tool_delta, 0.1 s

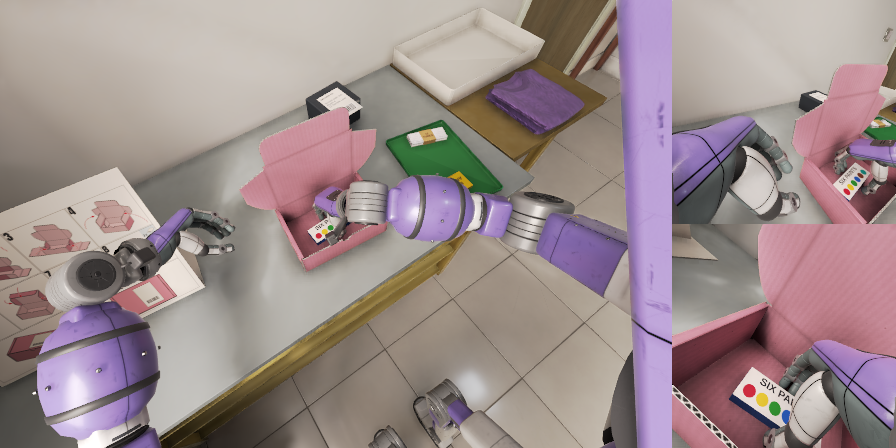R -46 635 362, 0 100 0, -62 0 79, 51, tips 15 14 124, 21 80 125, 4 78 125, -12 79 122. L -236 502 261, 63 77 14, 23 0 -97, 24, tips 15 -27 124, 21 -66 126, 4 -66 126, -13 -66 122. Base. Camera 1453, -5 87 49, 100 6 0

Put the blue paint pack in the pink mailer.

R500500501500500500496t500505500i500498500m500499500r500500500 L500500500500500500499t500500500i500500500m500500500r500500500 B500500500
